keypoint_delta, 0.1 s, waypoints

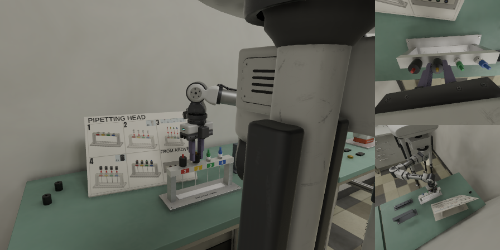R 33 295 745, 0 100 0, 78 0 62, 25. Base. Camera 449, 0 24 97, 100 -1 0

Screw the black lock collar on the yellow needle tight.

R500500500498500523500500478 B499500500
